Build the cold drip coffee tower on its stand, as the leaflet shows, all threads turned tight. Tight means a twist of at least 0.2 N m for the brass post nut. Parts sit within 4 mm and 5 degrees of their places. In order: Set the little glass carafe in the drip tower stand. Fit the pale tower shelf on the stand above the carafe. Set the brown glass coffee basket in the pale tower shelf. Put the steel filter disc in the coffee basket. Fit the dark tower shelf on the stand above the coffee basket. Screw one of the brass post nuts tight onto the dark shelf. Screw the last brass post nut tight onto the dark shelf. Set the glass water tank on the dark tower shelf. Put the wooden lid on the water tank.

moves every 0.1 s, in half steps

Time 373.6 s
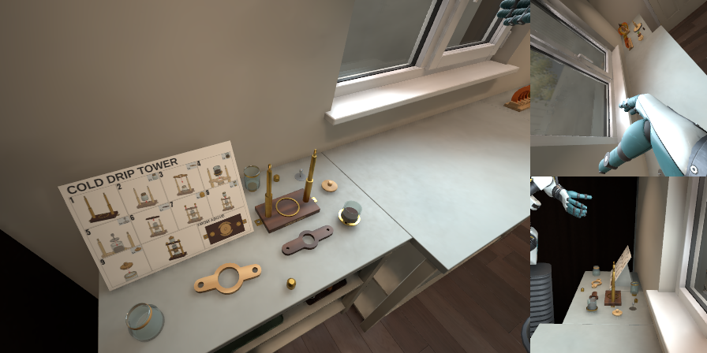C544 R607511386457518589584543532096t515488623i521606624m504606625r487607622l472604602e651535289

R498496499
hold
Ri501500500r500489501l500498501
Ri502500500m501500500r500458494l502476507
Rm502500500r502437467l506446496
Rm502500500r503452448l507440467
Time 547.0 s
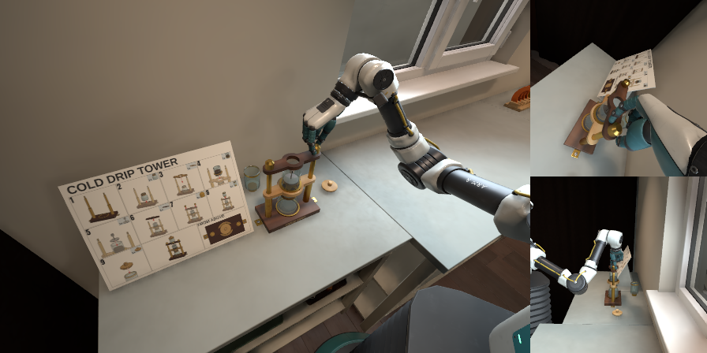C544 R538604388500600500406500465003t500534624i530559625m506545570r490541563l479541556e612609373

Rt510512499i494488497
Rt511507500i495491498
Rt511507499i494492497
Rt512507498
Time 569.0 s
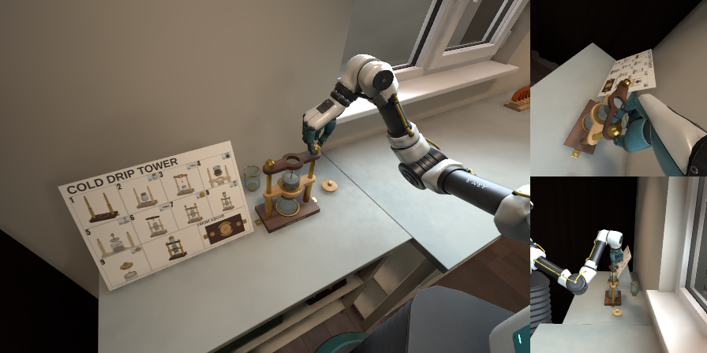C544 R538604388500600500407500465006t506532625i524561626m506545570r490541563l479541556e612609373

Rt512511497i495489496
Rt511512496i496488496
Rt510513496
Rt503500499i497501499
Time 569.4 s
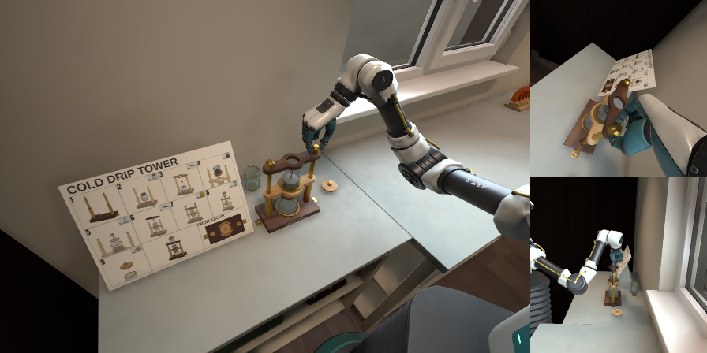C544 R538604388500600500406500465010t514529625i516563626m506545570r490541563l479541556e612609373

Rt501497500i499504500
Rt500496500i499504500
Rt497497500i503503500
Rt491500500i509500500
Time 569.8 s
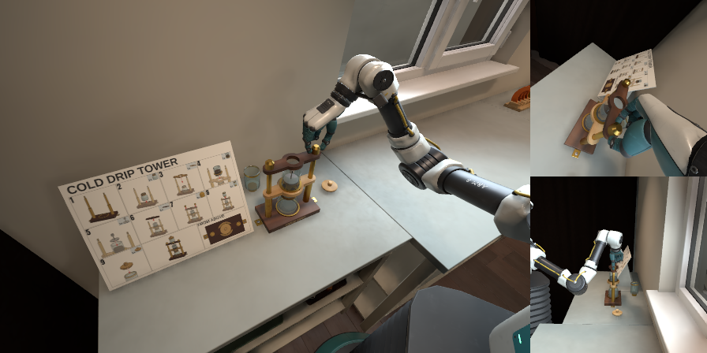C544 R539604388500600500406500465016t514525625i516567626m506545570r490541563l479541556e612609373

Rt487504500i513496500
Rt487507500i512493500
Rt494508499i506492499
Rt502510499i498490498
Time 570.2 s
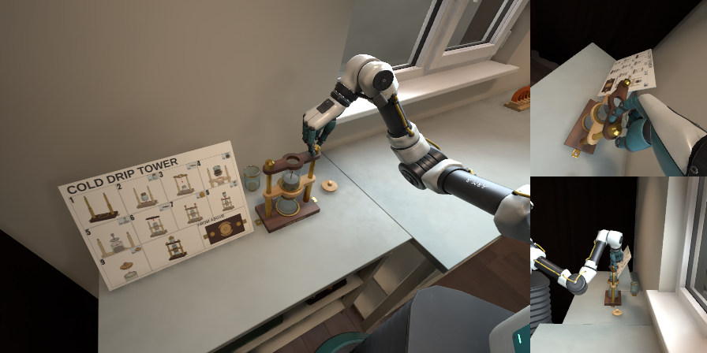C544 R539604388500600500406500465007t499531625i531561626m506545570r490541563l479541556e612609373

Rt509512499i494488497
Rt509511499i493488497
Rt511507499i495491497
Ri495492497
